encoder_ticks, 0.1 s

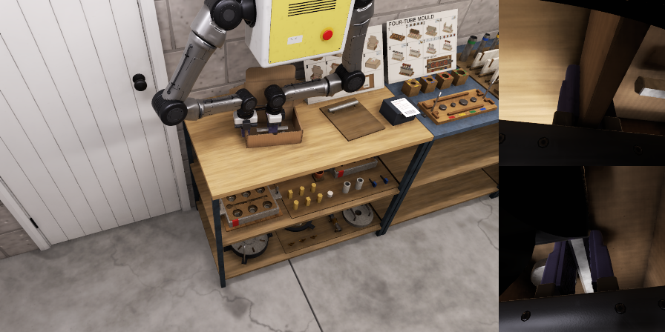R joints 1 15 -87 104 2 -89 9, 64 27 28, 0 0 -100, 98 -20 0, 17. L joints -7 40 -75 118 3 -78 66, 77 148 28, 0 0 -100, -20 -98 0, 9. Torso joints 757. Base. Camera -1050 548 1153, 62 -23 -75, -34 -94 1
2056,2213,1059,3233,2065,1031,2149,17,1966,2504,1199,3395,2084,1162,2800,9,757,0,0,2048

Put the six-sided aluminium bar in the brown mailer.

2055,2208,1059,3210,2063,1048,2148,28,1966,2503,1199,3395,2084,1161,2800,0,757,0,0,2048
